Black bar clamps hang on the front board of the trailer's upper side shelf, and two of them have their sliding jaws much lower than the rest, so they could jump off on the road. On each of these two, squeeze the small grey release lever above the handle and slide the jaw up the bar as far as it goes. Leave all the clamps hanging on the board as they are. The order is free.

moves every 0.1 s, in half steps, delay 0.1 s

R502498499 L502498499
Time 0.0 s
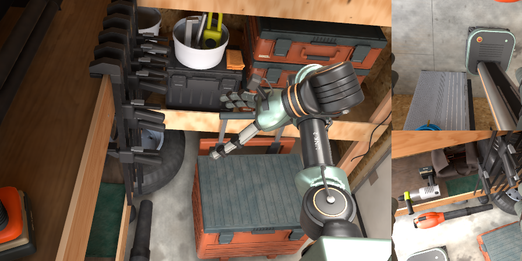C551 R522641367430569517522498598126t500425646i512574647m488574647e580656411 L513691191500600500502500600126t500575645i512426647m488426647e577617146

R502496499e500496500 L502496499
R504488499e498490501 L502488499e500490500
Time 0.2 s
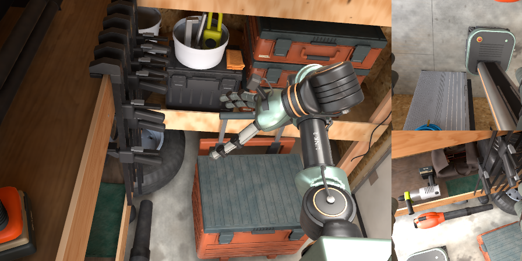C551 R522641367430569517522498598126t500425646i512574647m488574647e580656411 L513691191500600500502500600126t500575645i512426647m488426647e577617146

R504476499e498478501 L502476499e500478500
R502464499e500466500 L502466499e500466500
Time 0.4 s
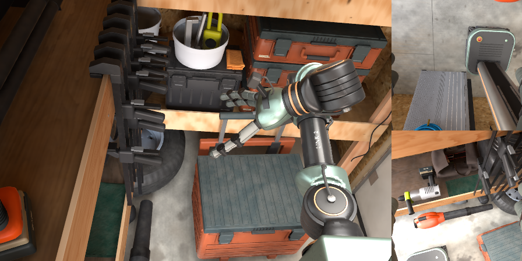C551 R522639367430569517522498598126t500425646i512574647m488574647e580655411 L513690191500600500502500600126t500575645i512426647m488426647e577616146

R502454499e512456499 L502456499e501456502
R502446499e537446498 L502448499e504448505
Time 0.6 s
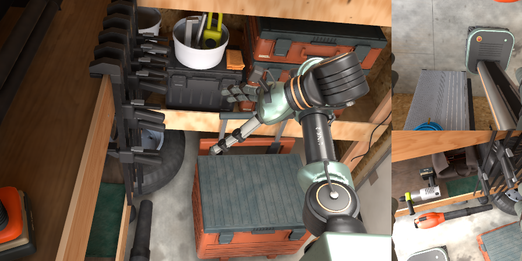C551 R522635367430569517522498598126t500425646i512574647m488574647e580651411 L513686191500600500502500600126t500575645i512426647m488426647e577613147

R504442499e576432490 L502442499e507442508
R505446496e564434490 L504446501e504448507
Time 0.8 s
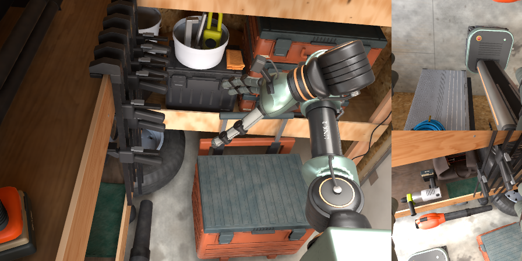C551 R521629367429569517522499598126t500425646i512574647m488574647e583645411 L513680191500600500502500600126t500575645i512426647m488426647e577607147

R505450496e502456499 L504452501e502456501
R501450496e502456499 L502454499e500456500
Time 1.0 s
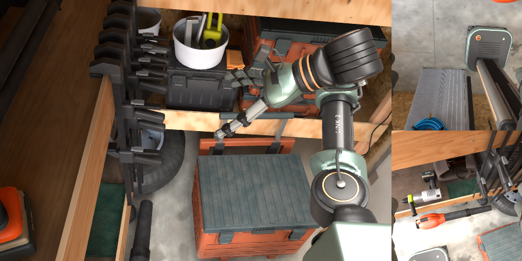C551 R522624367429569517522499598126t500425646i512574647m488574647e591638409 L513674191500600500502500600126t500575645i512426647m488426647e578601148

R495450497e498456501 L498454501e500456500
R499452498e484460503 L500454500e500456500
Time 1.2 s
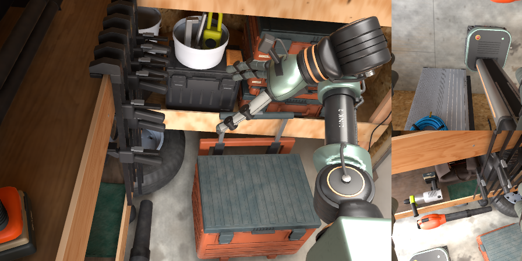C551 R522619367429569517522499598126t500425646i512574647m488574647e590633409 L513669191500600500502500600126t500575645i512426647m488426647e578596148

R501450498e506454498 L502452499e501454502
R502452499e498456501 L502454499e500456500
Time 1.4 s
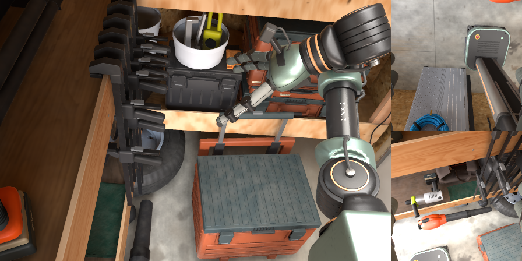C551 R521614367429569516521499598126t500425646i512574647m488574647e589628410 L513664191500600500502500600126t500575645i512426647m488426647e578591148

R506450498e498456501 L504452499e500454500
R503452497e498458501 L502454499e500456500
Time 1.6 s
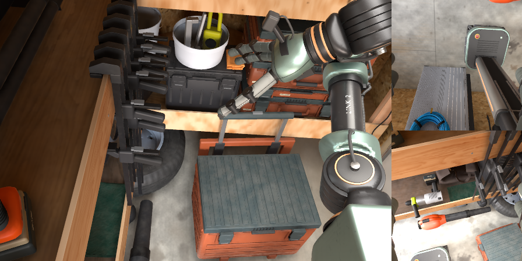C551 R522610367429569517522499598126t500425646i512574647m488574647e590623409 L513660191500600500502500600126t500575645i512426647m488426647e578586148

R501452498e515450496 L502452499e501454502
R501450498e498456501 L502452499e501454502
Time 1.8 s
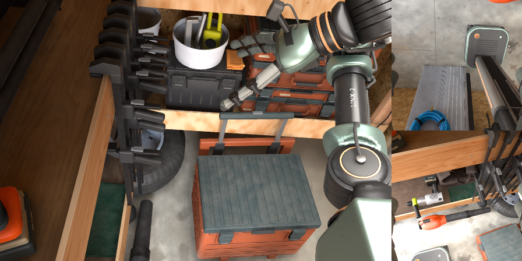C551 R522604367429569517522499598126t500425646i512574647m488574647e590618409 L513654191500600500502500600126t500575645i512426647m488426647e578581148

R501450498e496456501 L502452499e500454500
R501454498e459470508 L502458499e497458497
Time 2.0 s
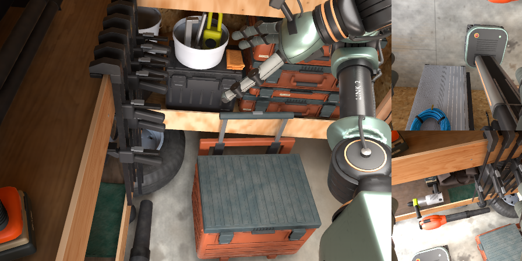C551 R522599367429569516522499598126t500425646i512574647m488574647e591613409 L513649191500600500502500600126t500575645i512426647m488426647e578576148

R501464498e416480512 L502466499e493468490
R499474498e433486507 L500478500e495480491
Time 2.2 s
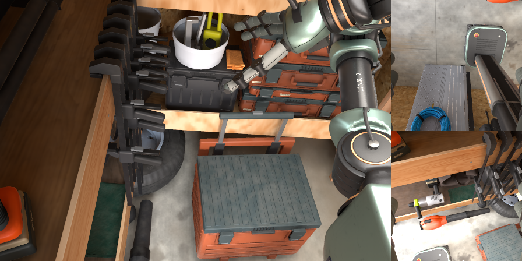C551 R522594367429569516522499598126t500425646i512574647m488574647e588609410 L513645191500600500502500600126t500575645i512426647m488426647e578571148

Re478490502 L498488501
hold
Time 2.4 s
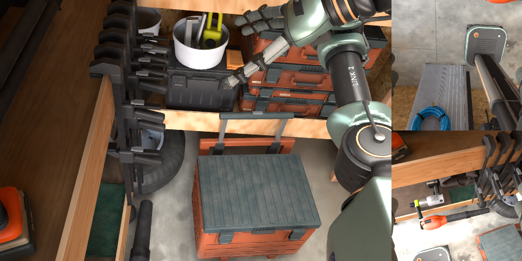C551 R522592366429569517522499598126t500425646i512574647m488574647e579607411 L513643191500600500502500600126t500575645i512426647m488426647e577569146

hold
hold
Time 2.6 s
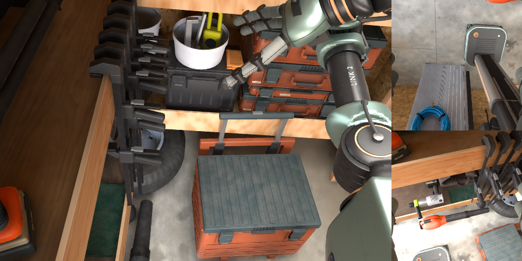C551 R521592366430569517522498598126t500425646i512574647m488574647e579607411 L512643191500600500502500600126t500575645i512426647m488426647e577568147

hold
R479508493495500497500t500501500i500499500m500499500e536486496
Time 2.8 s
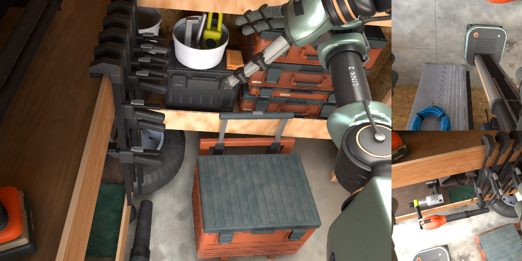C551 R522592367430569517522498597126t500425646i512574647m488574647e579607411 L513643191500600500502500600126t500575645i512426647m488426647e577568147

R454522484490500493500t500510500i500490500m500490500e556474492
R434538480485500492500t500512500i500488500m500488500e513482496
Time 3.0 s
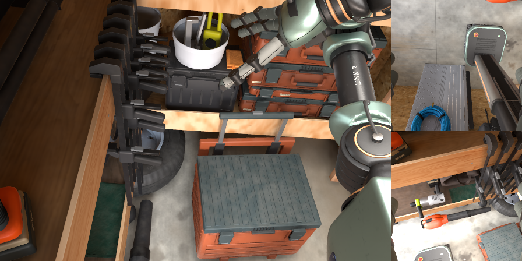C551 R520593366430570516522500598126t500425646i512574647m488574647e582606411 L513643191500600500502500600126t500575645i512426647m488426647e577568147

R421550477483500490500t500511500i500489500m500489500e487488500
R415562479483500490500t500508499i500490499m500490499e471498502
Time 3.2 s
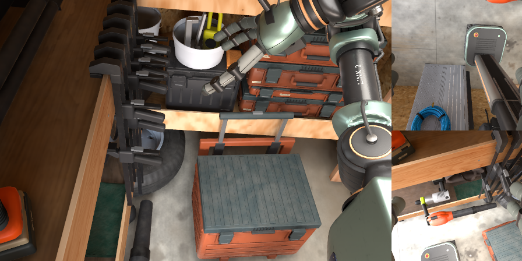C551 R511599363433574511522505597111t500435646i512563647m488563647e585603410 L513643191500600500502500600126t500575645i512426647m488426647e577568147

R420568482483502492500t500506500i500489500m500489500e473498501
R425574480484500494500t500506500i500489500m500489500e466510504
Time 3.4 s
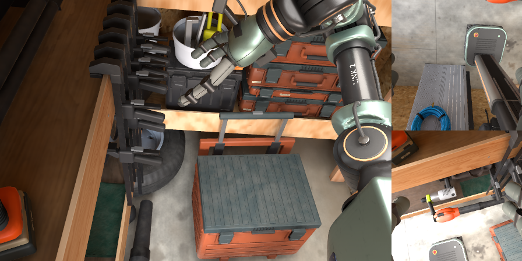C551 R502606361436577507523510597101t500440646i512558647m488558647e582603410 L513643191500600500502500600126t500575645i512426647m488426647e577568146

R434576480484500496500t500506500i500495500m500495500e471504502
R441580477484502496500t500507500i500496500m500496500e471516502
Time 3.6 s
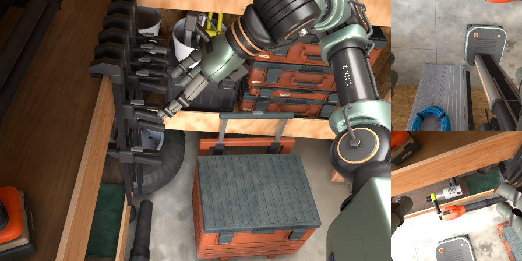C551 R494615360438579502523515596091t500443646i512551647m488551647e579603410 L513643191500600500502500600126t500575645i512426647m488426647e577568147

R446586480484502496500t500508500i500497500m500497500e475512501
R449592482484502496500t500497500i500499500m500499500e477518500
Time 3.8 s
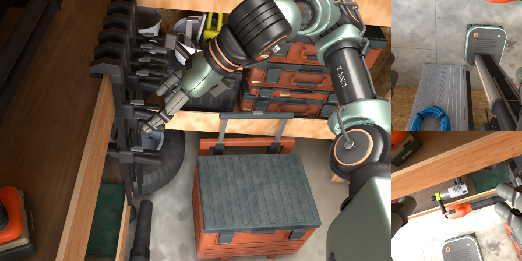C551 R488624357440580498525520595086t500447646i512550647m488550647e577604411 L513643191500600500502500600126t500575645i512426647m488426647e577568147

R454592484485502498500t500499500i500498500m500498500e484500501
R458596485485502498500t500503500e487508500
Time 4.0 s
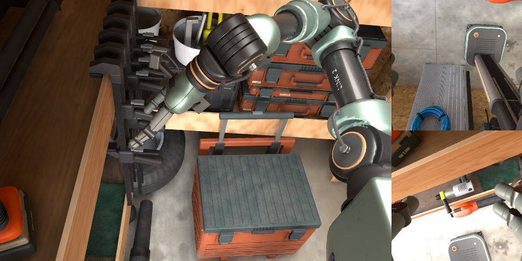C551 R483631356441580496525524594083t500449646i512549647m488549647e574606411 L513643191500600500502500600126t500575645i512426647m488426647e577568147

R464600490485502498500t500502500i500499500m500499500e484528501
R471600492483502499500t500504500i500499500m500499500e482546503
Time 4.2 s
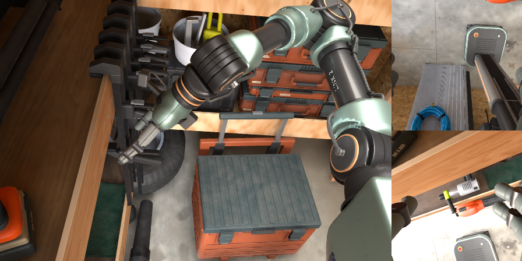C551 R478644354442581490527530592082t500449646i512548647m488548647e573606411 L513643191500600500502500600126t500575645i512426647m488426647e577568147

R476602497483502499500t500501500e490566501 Le501496502
R481602499484504501500e498558501 Le501494502
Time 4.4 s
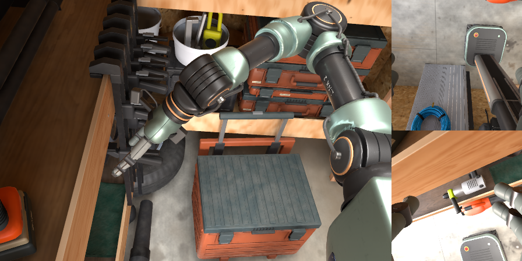C551 R475653354442580487527535590082t500449646i512548647m488548647e571611411 L513643191500600500502500600126t500575645i512426647m488426647e577568146

R486606502482506501500e507562496
R492600507482506503500e510532499
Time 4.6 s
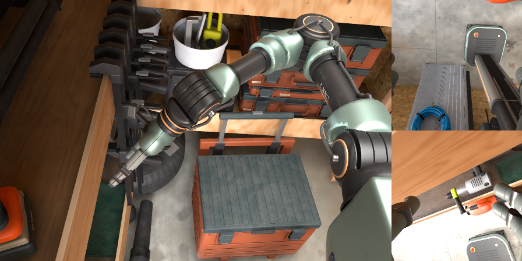C551 R472664353442579482528540587080t500450646i512548647m488548647e571618411 L513643191500600500502500600126t500575645i512426647m488426647e577568147

R495596512483506505500t500501500e516544497
R501596518483508505500e522542496
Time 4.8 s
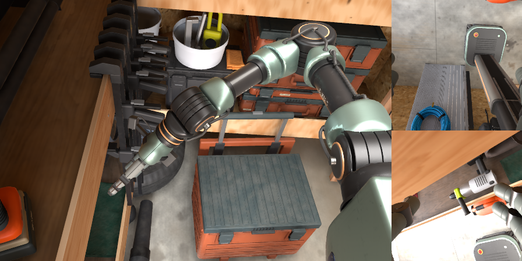C551 R471678354440577477530548583080t500450646i512548647m488548647e572623411 L513643191500600500502500600126t500575645i512426647m488426647e577568147

R505600524479512508500e533556491
R509598533478514511500
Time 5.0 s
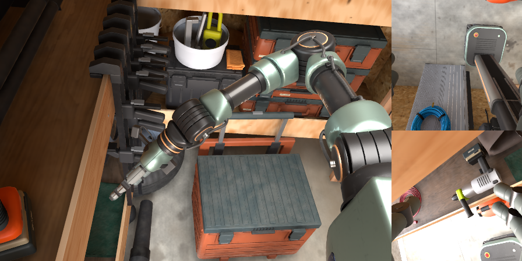C551 R471689356437574474532554578080t500451646i512548647m488548647e574628410 L513643191500600500502500600126t500575645i512426647m488426647e577568146

R514596542479516512500
R521594552480520516500
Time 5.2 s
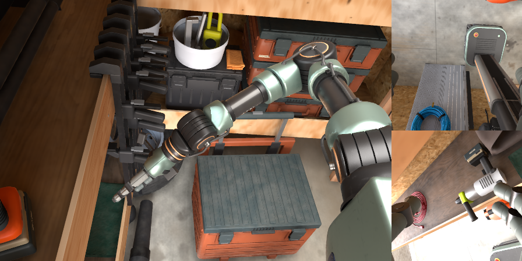C551 R471700360433568472533562571080t500451646i512548647m488548647e578633409 L513643191500600500502500600126t500575645i512426647m488426647e577568147

R526584555480524518500
R531572556480526518500
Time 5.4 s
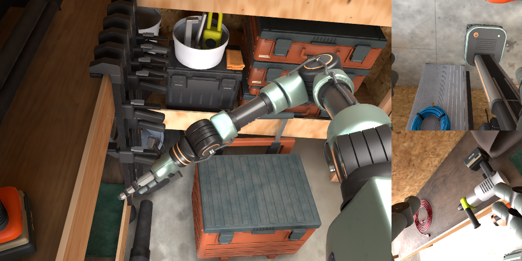C551 R474710366426562472534569564080t500451646i512548647m488548647e584640407 L513643191500600500502500600126t500575645i512426647m488426647e577568147

R533564555481526520500
R528546540486518517500
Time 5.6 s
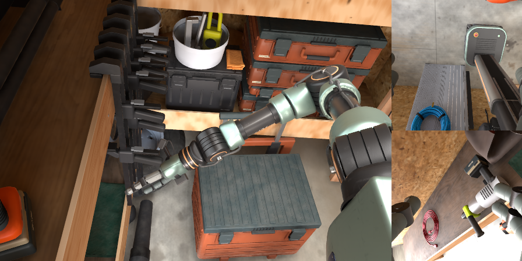C551 R476715371421556475535574557080t500451646i512548647m488548647e590646404 L513643191500600500502500600126t500575645i512426647m488426647e577568147

R518526526493512510500
R510514520496510507500
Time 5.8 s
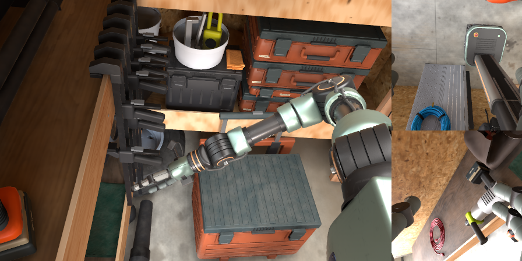C551 R480721376415549478534580549080t500451646i512548647m488548647e595651400 L513643191500600500502500600126t500575645i512426647m488426647e577568147

R510512520497510505500
R513512515497508505500e512510490 Le499502498
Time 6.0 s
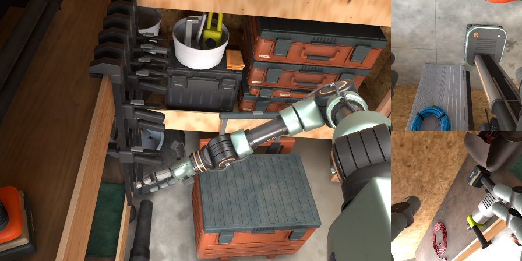C551 R480723378414546480533582547080t500451646i512548647m488548647e597653399 L513643191500600500502500600126t500575645i512426647m488426647e577568147

R513512515495508506500
R513514517496508507500
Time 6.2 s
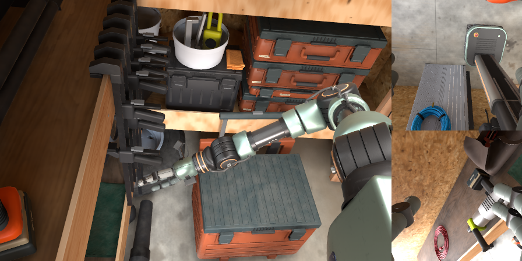C551 R481724380413545482533583545080t500451646i512548647m488548647e599654397 L513643191500600500502500600126t500575645i512426647m488426647e577568146

R523520531493514510500
R539534547490524515500
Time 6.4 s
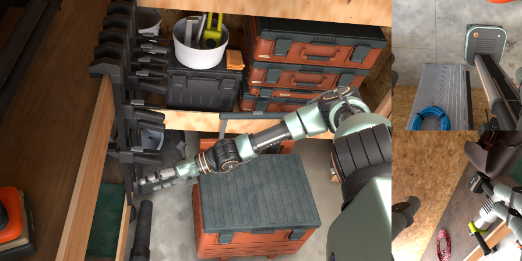C551 R483726382410542485532585542080t500451646i512548647m488548647e600655396 L513643191500600500502500600126t500575645i512426647m488426647e577568147

R548538557487528520500
R550534556487530520500
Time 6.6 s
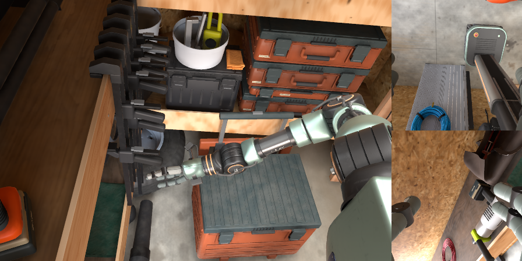C551 R486729387408537490531587537080t500451646i512548647m488548647e603658393 L513643191500600500502500600126t500575645i512426647m488426647e577568147

R546532559489530520500
R541530561489532520500
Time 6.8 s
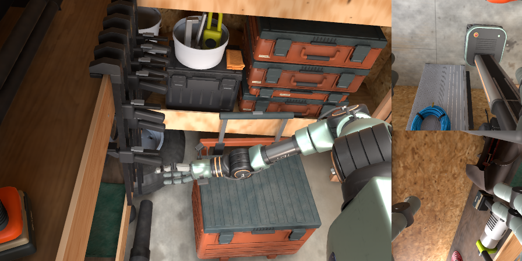C551 R491733393404530498528591530080t500451646i512548647m488548647e606662389 L513643191500600500502500600126t500575645i512426647m488426647e577568147

R535528563489532520500
R527526565490532517500
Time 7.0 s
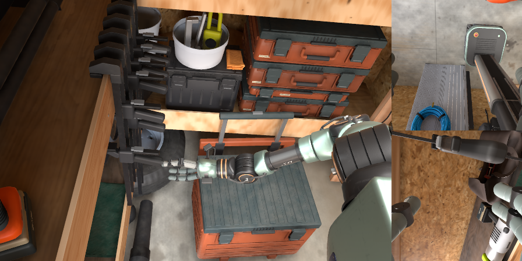C551 R497736401403521511523595521080t500451646i512548647m488548647e608666384 L513643191500600500502500600126t500575645i512426647m488426647e577568147

R518522561492528515500
R509516552493522512500
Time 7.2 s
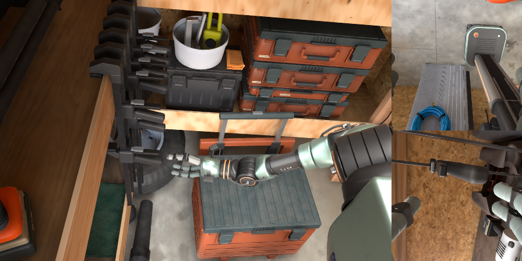C551 R499739409404516521519597516080t500451646i512548647m488548647e607670381 L513643191500600500502500600126t500575645i512426647m488426647e577568147

R503508530494514508500
R501502512
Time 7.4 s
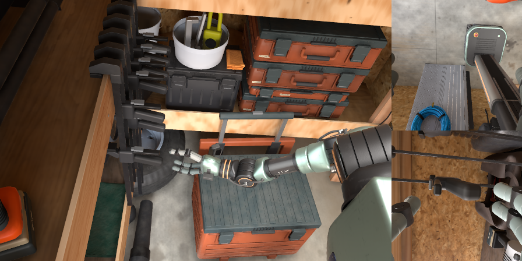C551 R500740413404513526516598513080t500451646i512548647m488548647e605673378 L513643191500600500502500600126t500575645i512426647m488426647e577568147

R501498502500502500500
R502498499
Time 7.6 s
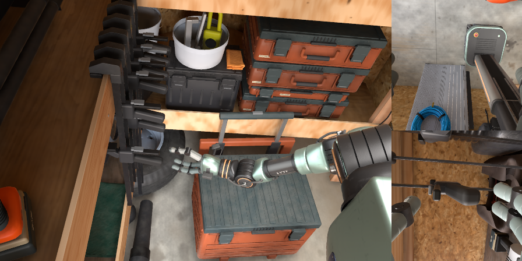C551 R500741414405512529515598511080t500451646i512548647m488548647e604674378 L513643191500600500502500600126t500575645i512426647m488426647e577568147

hold
hold
hold
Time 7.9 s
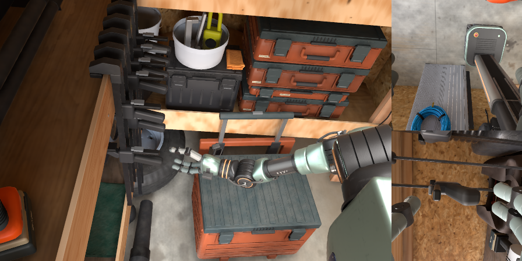C551 R500741414405512529516598512080t500451646i512548647m488548647e604674378 L513643191500600500502500600126t500575645i512426647m488426647e577568147

R482504503
R462508505
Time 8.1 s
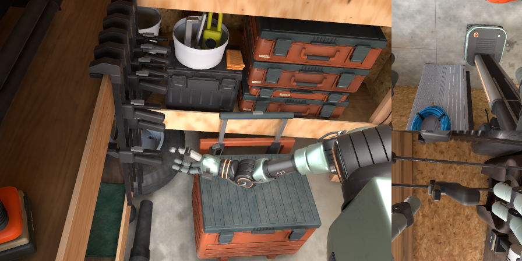C551 R500741414405512529516598512080t500451646i512548647m488548647e604674378 L513643191500600500502500600126t500575645i512426647m488426647e577568147

R443506504
R434502502
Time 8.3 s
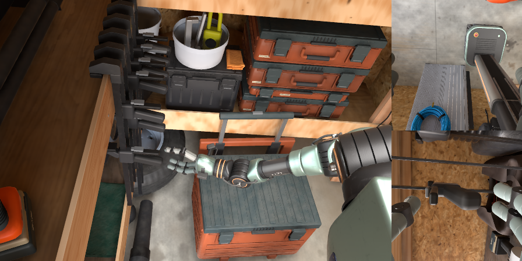C551 R496742415405512529515598511080t500451646i512548647m488548647e601676377 L513643191500600500502500600126t500575645i512426647m488426647e577568147

R438502501
R448506501
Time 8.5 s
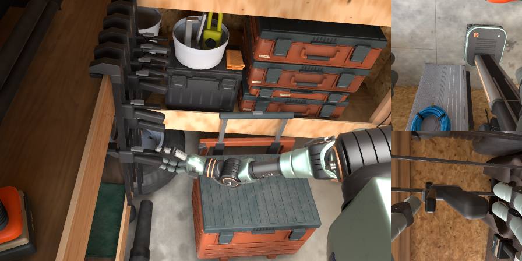C551 R487742415405511529515598512080t500451646i512548647m488548647e596679376 L513643191500600500502500600126t500575645i512426647m488426647e577568147

R461506501
R469502501 L504498499
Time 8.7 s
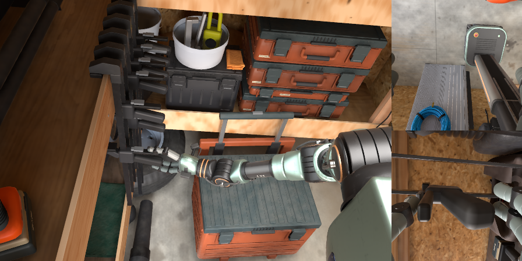C551 R482743416405512529515598512080t500451646i512548647m488548647e591681374 L513643191500600500502500600126t500575645i512426647m488426647e577568147

R473500500
R468498499t500501500
